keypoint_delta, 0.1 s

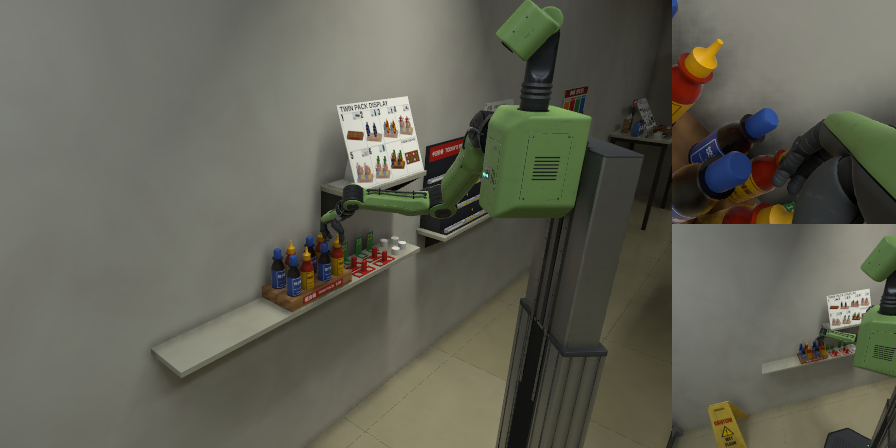R 4 667 1596, 16 96 23, -75 -4 66, 40, tips 14 18 124, 24 72 126, 6 74 126, -10 42 60. Base. Camera 844, 1 36 93, 100 -2 0

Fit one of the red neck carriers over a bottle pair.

R495475493505499499499498506t501501500i500502500m500501500r500499505 B500500500
